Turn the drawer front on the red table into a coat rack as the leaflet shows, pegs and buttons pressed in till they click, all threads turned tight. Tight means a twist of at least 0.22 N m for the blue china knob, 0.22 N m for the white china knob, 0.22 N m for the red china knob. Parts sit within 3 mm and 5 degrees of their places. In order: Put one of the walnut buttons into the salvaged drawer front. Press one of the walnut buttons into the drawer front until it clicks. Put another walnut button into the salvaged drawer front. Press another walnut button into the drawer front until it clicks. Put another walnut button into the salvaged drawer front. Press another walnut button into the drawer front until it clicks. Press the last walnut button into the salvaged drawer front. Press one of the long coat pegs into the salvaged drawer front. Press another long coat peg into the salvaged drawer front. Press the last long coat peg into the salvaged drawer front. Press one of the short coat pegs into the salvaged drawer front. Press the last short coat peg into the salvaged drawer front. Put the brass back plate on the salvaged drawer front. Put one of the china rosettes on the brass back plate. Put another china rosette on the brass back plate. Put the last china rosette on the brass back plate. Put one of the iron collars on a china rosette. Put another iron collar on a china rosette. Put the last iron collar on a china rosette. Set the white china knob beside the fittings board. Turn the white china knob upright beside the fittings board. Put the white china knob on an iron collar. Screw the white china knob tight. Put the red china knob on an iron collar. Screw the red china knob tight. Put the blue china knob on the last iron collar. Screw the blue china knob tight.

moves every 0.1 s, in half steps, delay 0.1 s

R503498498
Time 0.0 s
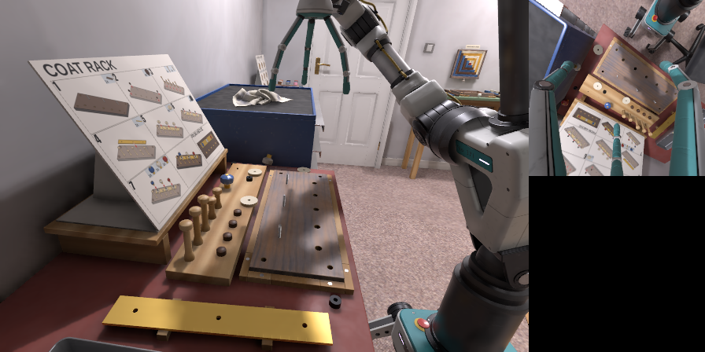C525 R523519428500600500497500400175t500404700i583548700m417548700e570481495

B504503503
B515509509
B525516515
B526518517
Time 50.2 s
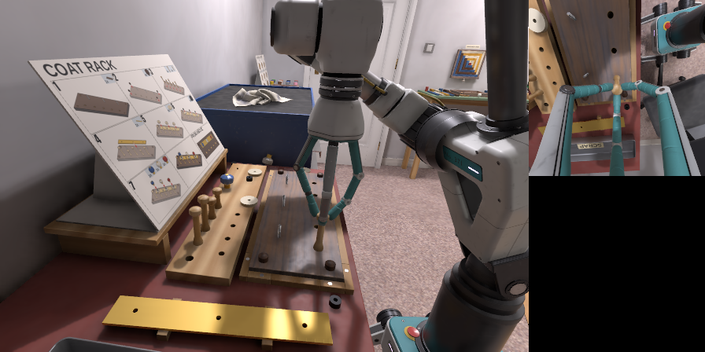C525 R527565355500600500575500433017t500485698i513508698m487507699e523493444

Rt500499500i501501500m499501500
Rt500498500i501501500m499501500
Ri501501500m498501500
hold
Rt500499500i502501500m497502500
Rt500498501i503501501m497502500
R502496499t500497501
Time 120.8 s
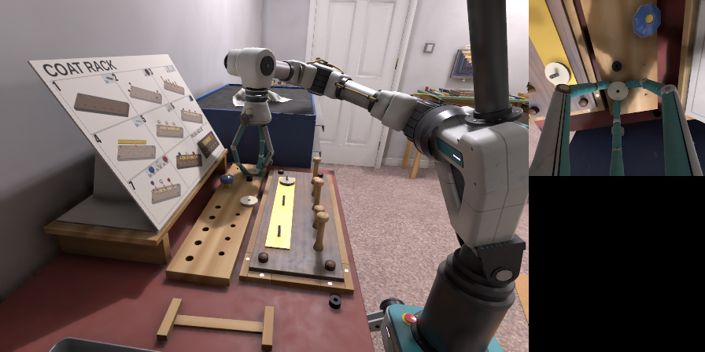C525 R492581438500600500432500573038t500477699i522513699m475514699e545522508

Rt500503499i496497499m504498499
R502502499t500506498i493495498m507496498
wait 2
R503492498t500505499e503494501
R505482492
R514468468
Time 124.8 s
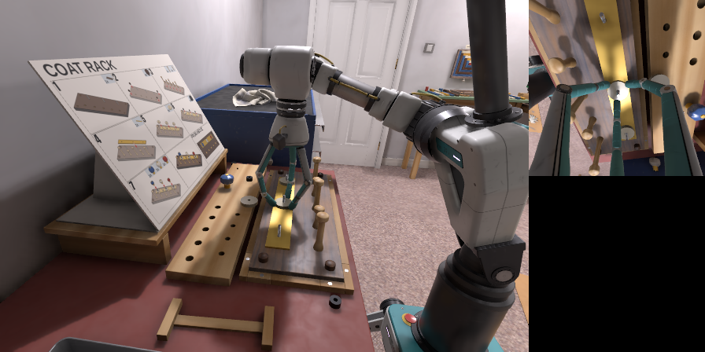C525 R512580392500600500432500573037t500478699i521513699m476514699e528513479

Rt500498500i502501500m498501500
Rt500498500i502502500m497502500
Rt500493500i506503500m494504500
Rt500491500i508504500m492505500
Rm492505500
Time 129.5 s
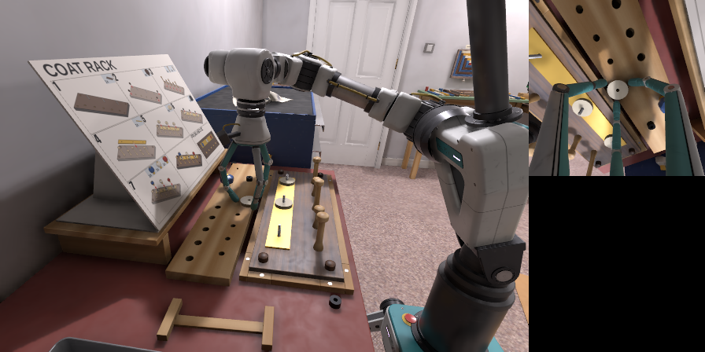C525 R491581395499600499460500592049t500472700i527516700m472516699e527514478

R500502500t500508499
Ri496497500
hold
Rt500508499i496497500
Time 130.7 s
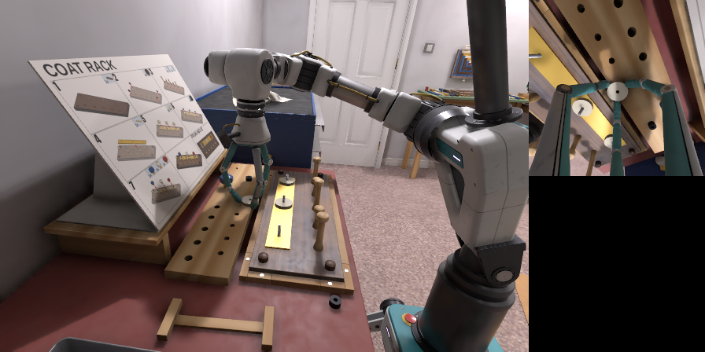C525 R491582395500600499460500592038t500477700i521512699m475515699e527515478

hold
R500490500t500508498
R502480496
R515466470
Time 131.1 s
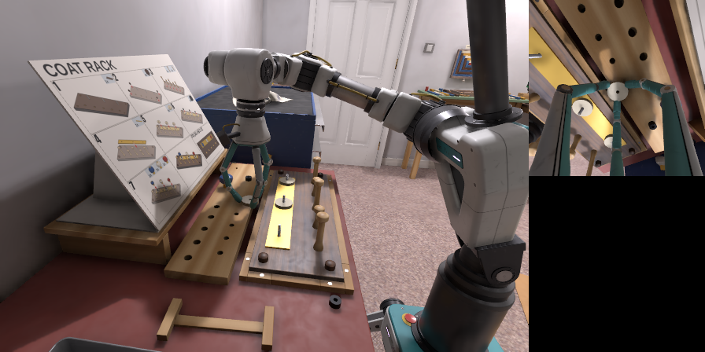C525 R491580396500600499461500592037t500479699i520513699m475515699e527514478

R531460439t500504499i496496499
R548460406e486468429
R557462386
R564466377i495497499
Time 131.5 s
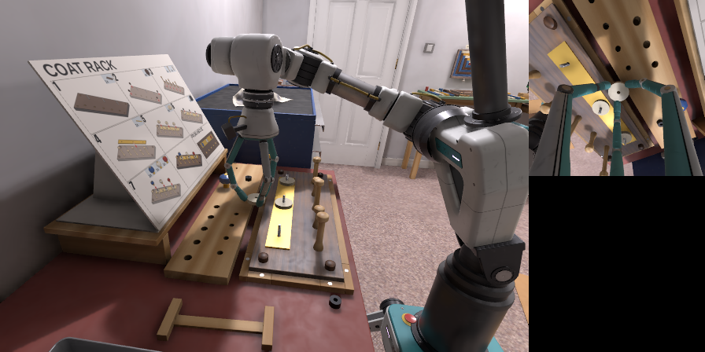C525 R498574382500600500461500592036t500480699i521512699m475515699e525508467

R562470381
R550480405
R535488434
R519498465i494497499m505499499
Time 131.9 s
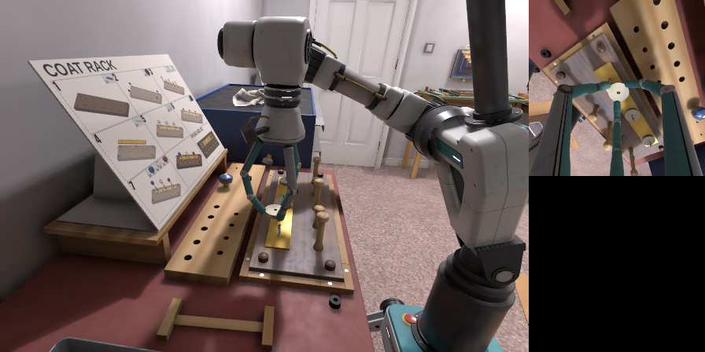C525 R507570364500600500461500592036t500480699i521513699m475515699e524505452

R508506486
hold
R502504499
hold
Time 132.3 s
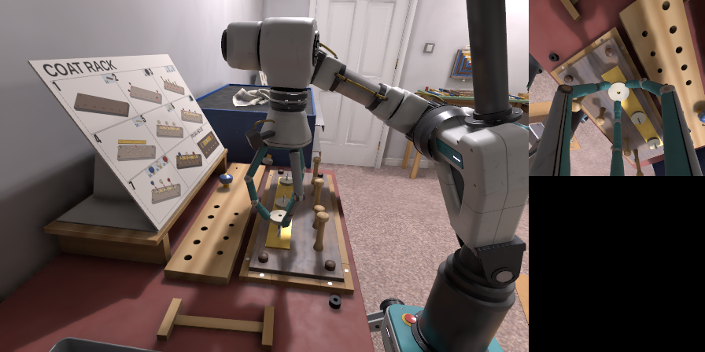C525 R508571363500600500461500592036t500480699i521513699m475516699e523505451

Ri493498498
hold
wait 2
R502498492
R502500487
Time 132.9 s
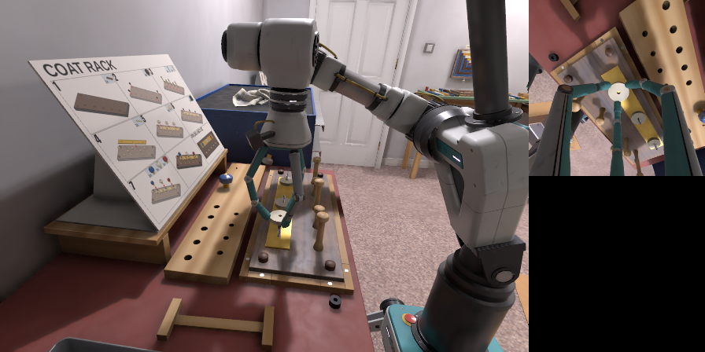C525 R508571363500600499461500592036t500480699i520513699m475516699e523505451

R502502487
R502506492
R502510496
R503512498
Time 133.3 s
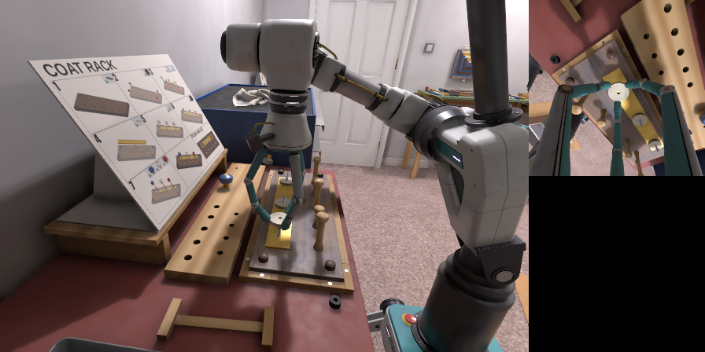C525 R508572361500600499461500592036t500480699i520513699m475516699e523506449

R502512499
R502510499
hold
hold
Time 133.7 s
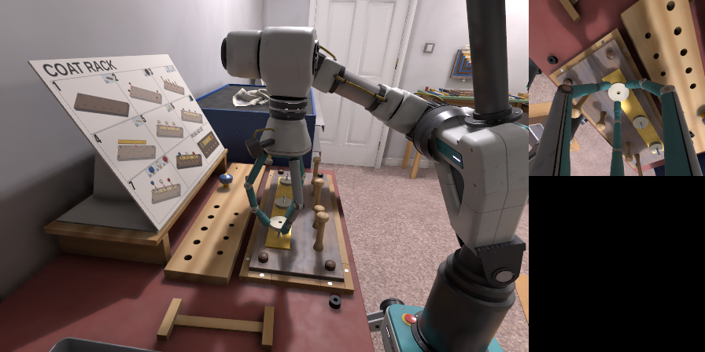C525 R508574361500600499461500592036t500480699i520513699m475516699e522507449

hold
R501508497t500502500i495498499m506497499
R501516497
R501524497
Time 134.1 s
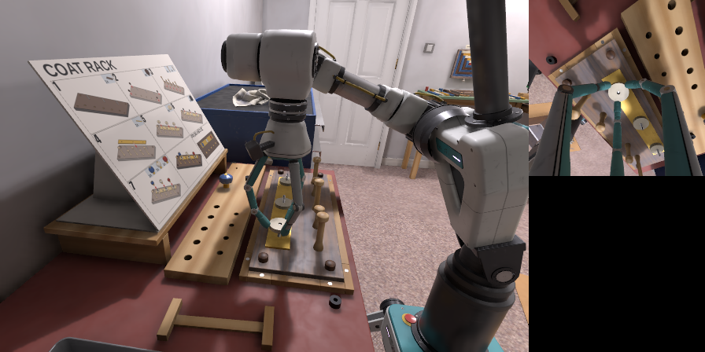C525 R508576361500600499461500592036t500480700i520513699m475516699e522508449

R502524499
R503518498
R503512498i496499499m504498499
Rt500501500i499500500m501499500
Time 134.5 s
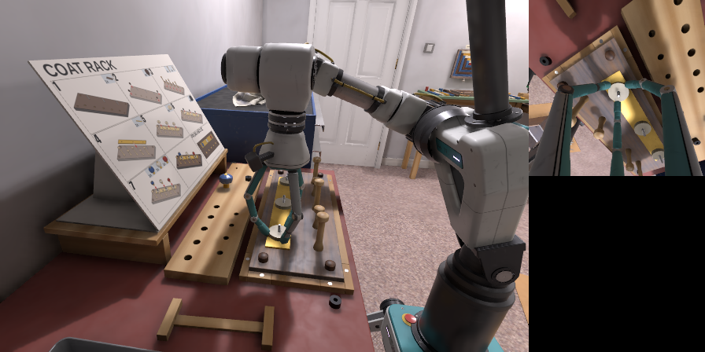C525 R508579361500600499461500592036t500480700i520513699m475516699e521509450

Rt500499500i501500500m499500500
Rt500498500i501501500m499501500
Rt500497500i501501500m498501500
Rt500497500i502501500m497502500
Rt500492500i505503500m494503500
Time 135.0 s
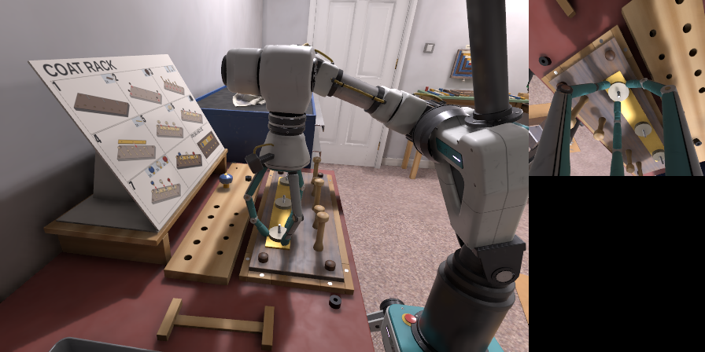C525 R508580361500600499461500592040t500478700i522514699m474517699e521510450

Rt500486500i507503500m490505500
Rt500486500i505502500m490504501
Rt500490500m492503501
Rt500498500
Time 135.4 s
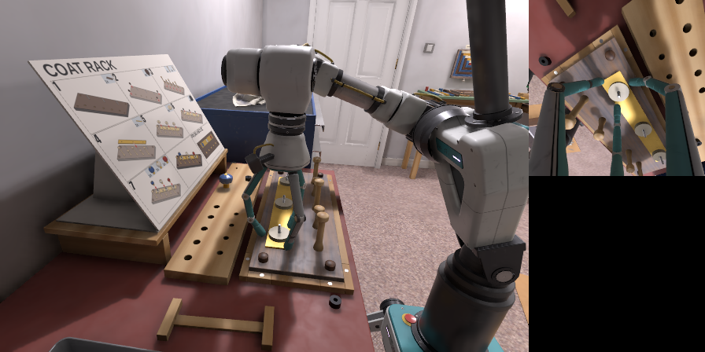C525 R508580361500600499461500592062t500462700i528517699m465521699e521510450

Rt500504500
hold
Rm497501500
Rt500501500m497500500
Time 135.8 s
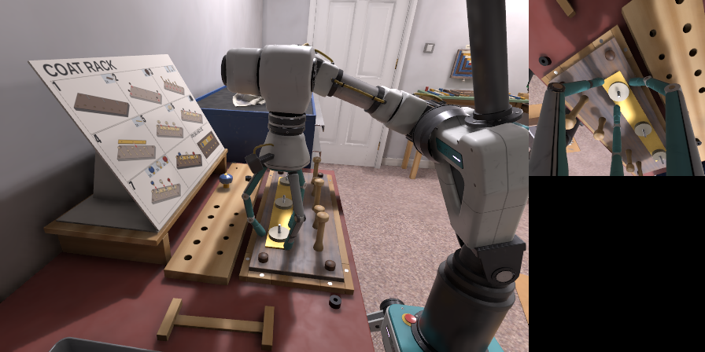C525 R508580361500600500461500592061t500466700i528517699m463521699e521510449

hold
R502496499m499500501e502496503
R502472499
R502444496m500499501
R512408481m503498500
R525392459500502500500t500503500i498498500m503499499
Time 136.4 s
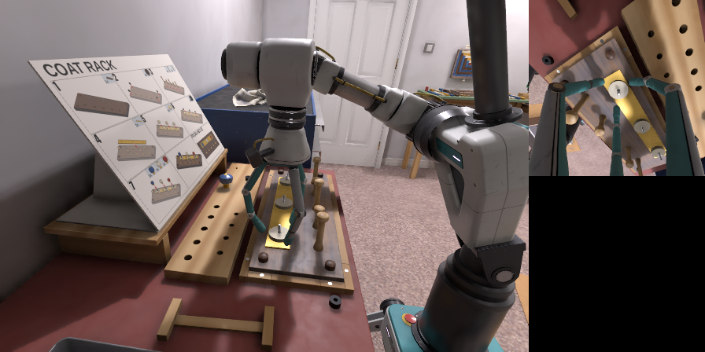C525 R508574361500600499461500592061t500466700i528517699m462521700e523505449

R546406426500510500500t500509500i493496500m507497499
R565438398500520500500t500512500i490494500m510495500
R577478376502534499500t500505500i496498500m510494500e522468389
R578508374500546500500t500505500i496497500m510494500
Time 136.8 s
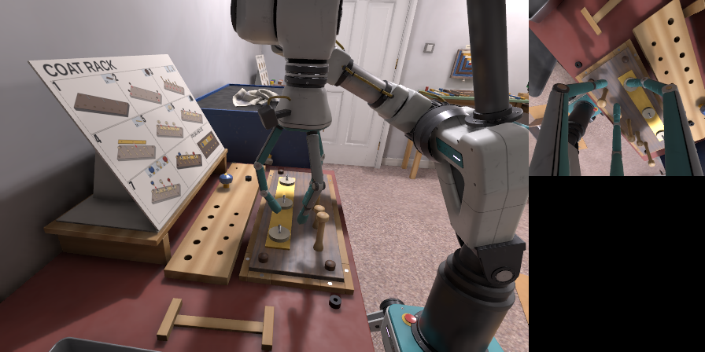C525 R517559348500600499468501595041t500477700i521512699m471516700e527497433

R569550390500554500500t500502500i498499500m501500500
R554586416500554500500t500510498i489494497m508496498
R532596448500546500500t500501500i499499500m502499500
R518582475498536501500m504498500
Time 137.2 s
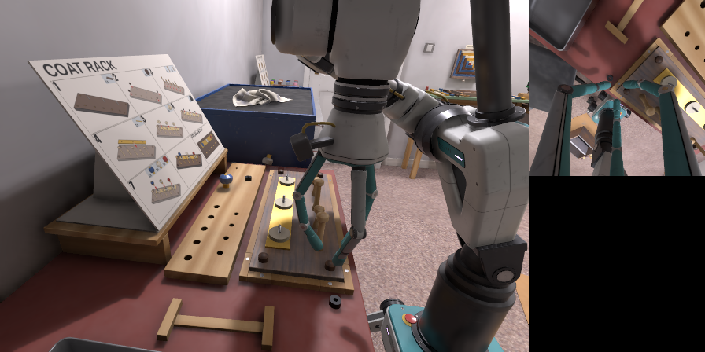C525 R528567331500600500495500600031t500481699i517510699m477513699e530497420

R508554493t500498500i502501501
R503530501t500499500i501501500m502498500
R500512500500502500500t500499500i501501500
hold
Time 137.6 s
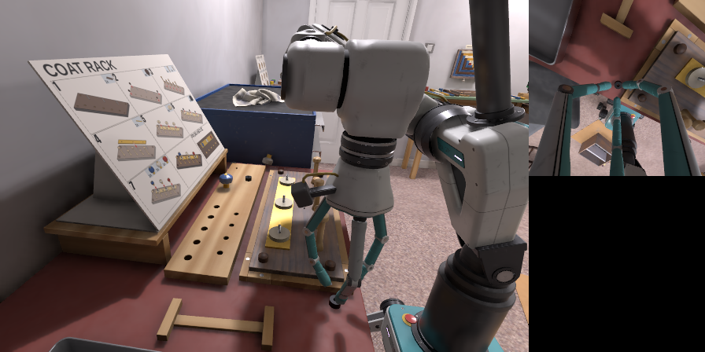C525 R530579328500600500511500599027t500481699i517510699m481511699e528501417

hold
hold
hold
R503508501
R504516502497500499500
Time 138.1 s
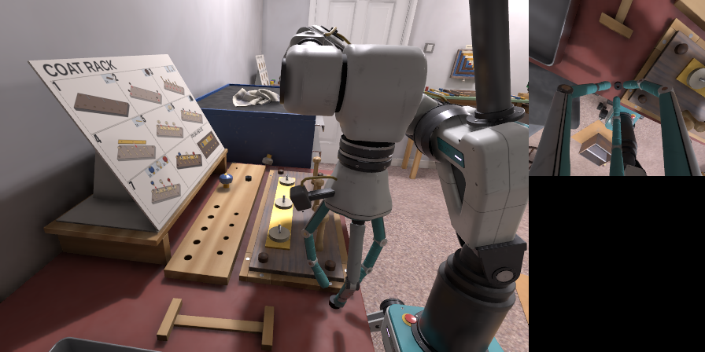C525 R529579328500600500512500599028t500480699i518510699m482510699e528501417

R504522502
R501520502
R503520501
R502518499
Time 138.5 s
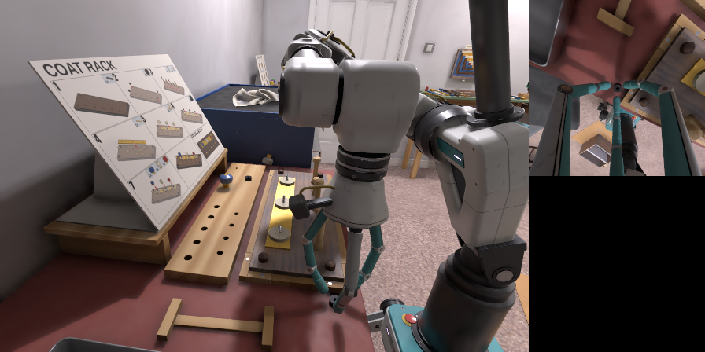C525 R530583328500600499512501599028t500480699i518510699m482510699e527503418

R502516499
R502512499
hold
hold
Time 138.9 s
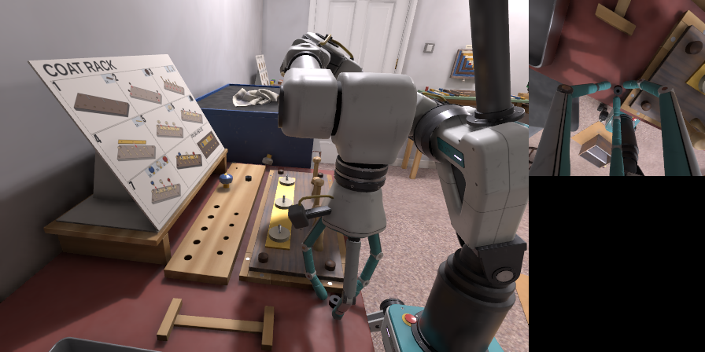C525 R530586328500600499512501599028t500480699i518510699m482510699e526504417

Rt500502500i499499500m502500500
Rt500504500i497498500m503499500
Rt500504500
Rt500504501m503498501
Rt500504501i497499501m503498501
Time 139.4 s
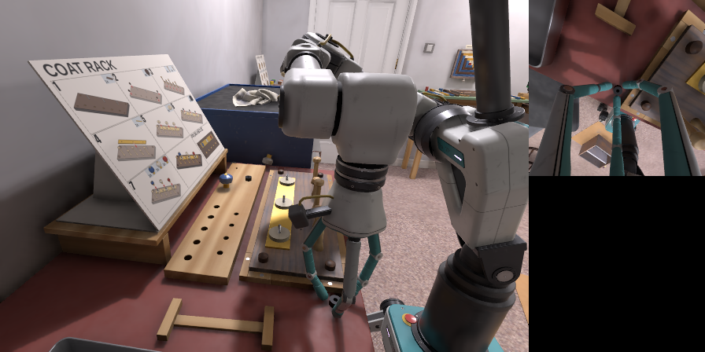C525 R530586328500600499512501599022t500483699i516509699m484509699e526504417

Rt500505500i497499501m503498501
Rt500507500i496498501m505497500
Rt500506500i495497500m505497500
Rt500501500i499500500m505497500
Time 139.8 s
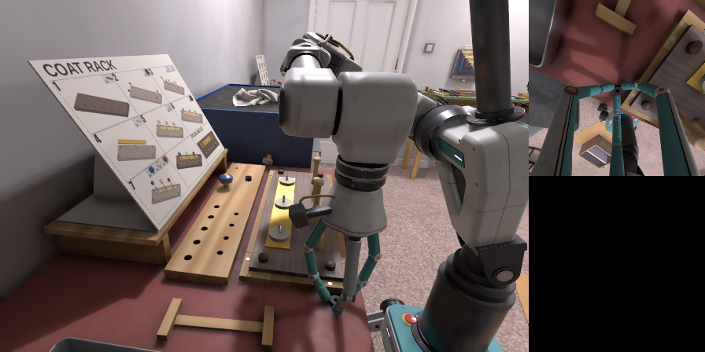C525 R530586328500600499512501599016t500489700i514508700m487507700e526504418

Rt500505498i494497498m506497498
Rt500508496i489494495m510495495
Ri489494496m509495496
Ri490495497
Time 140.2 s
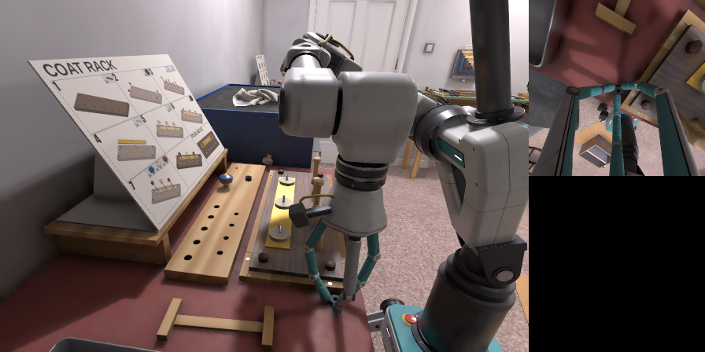C525 R530586328500600499512501599012t500491699i513507699m489506699e526505417

hold
hold
R502492499t500506498i491494497
R502474499
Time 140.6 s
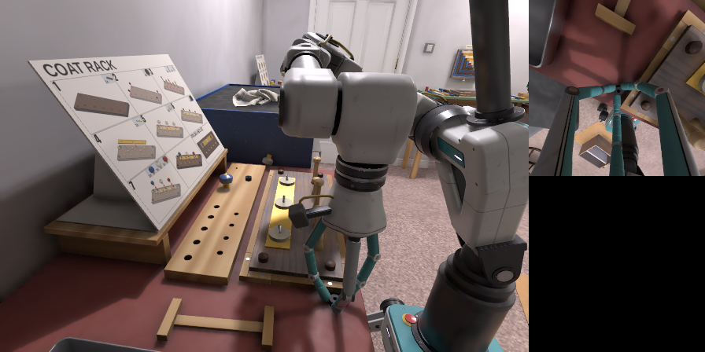C525 R530586328500600499512501599012t500491699i513507699m489506699e526504417

R499438503
R495404510
R480388537
R463394567e509458565
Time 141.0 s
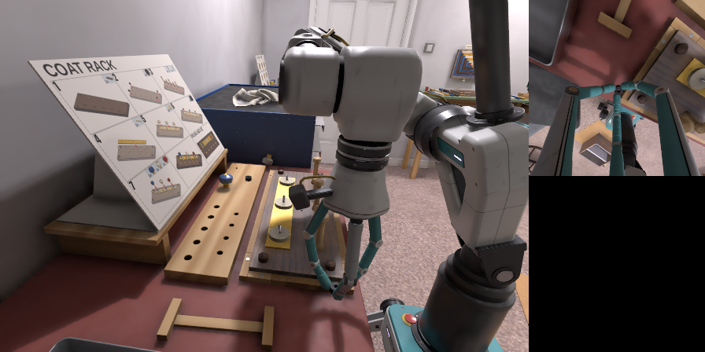C525 R529577329500600499512501599012t500491699i513507700m489506699e528501419

R443424600
R431458618
R427492628
R430514624
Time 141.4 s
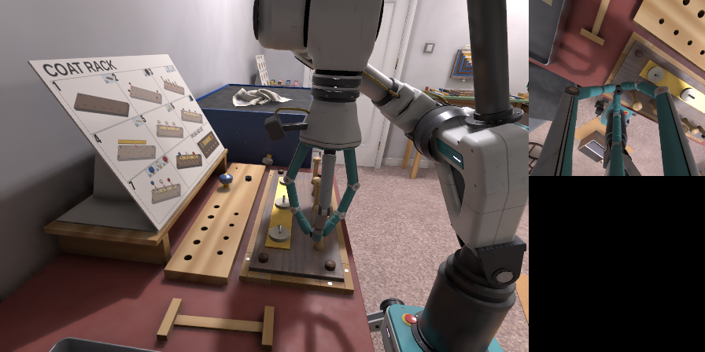C525 R518562347500600499512501599012t500491699i513507700m489506699e527496439

R447534595
R468546559
R485540525i490494496m509496497
R496528505
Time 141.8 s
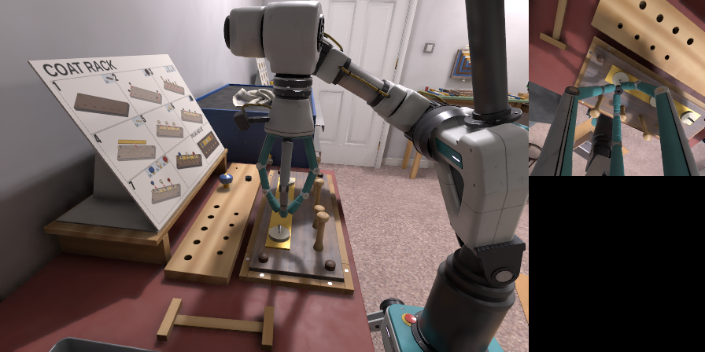C525 R509569363500600499511501599012t500491699i513507700m489506699e525501451

R499512498
hold
hold
hold
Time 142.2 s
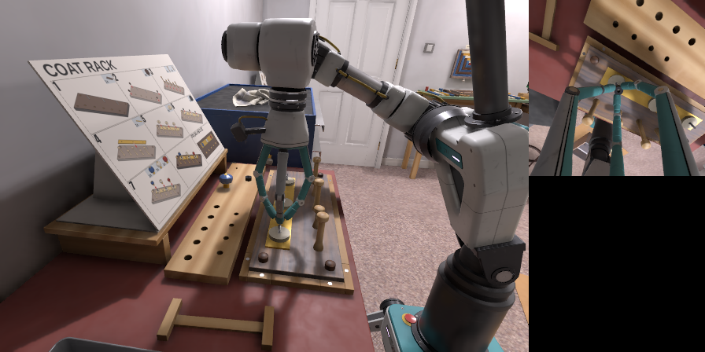C525 R508571363500600499512501599012t500491699i513507699m489507699e525502451

R503500493
R503500489
R501502490
R501504495
R502508499e498504501
